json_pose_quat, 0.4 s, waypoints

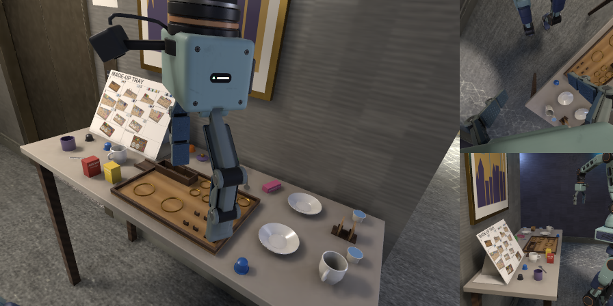R 411 -134 327, 0 0 -100, 0 100 0, 138. Base. Camera 325 -377 521, 41 79 -46, 91 -41 10
{"arm": {"position": [0.411, -0.134, 0.327], "rotation": [0.000, 0.000, 1.000, 0.000], "gripper": 0.138}, "base": [0.000, 0.000, 0.000]}

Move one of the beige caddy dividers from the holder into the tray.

{"base": [0.005, -0.003, 0.017]}
